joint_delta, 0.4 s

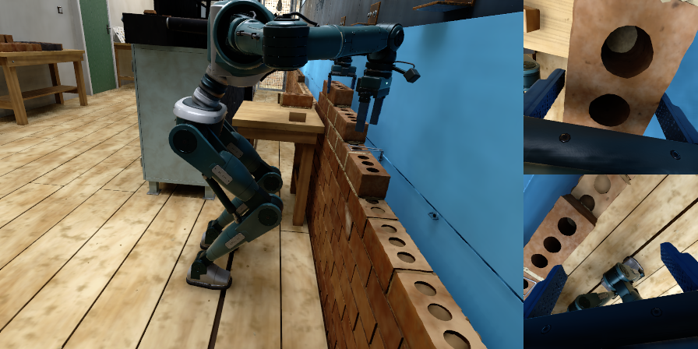R joints 79 72 -74 113 -91 97 -107, 402 -343 805, 0 0 -100, -54 -84 0, 110. L joints 93 67 -94 93 92 -88 117, 468 392 790, 0 -1 -100, 100 2 0, 101. Torso joints 222. Base. Camera 149 -1144 979, -2 92 -40, 100 5 7

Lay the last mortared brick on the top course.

R501500500501500501501500 L534518526499515442454500 B500500500
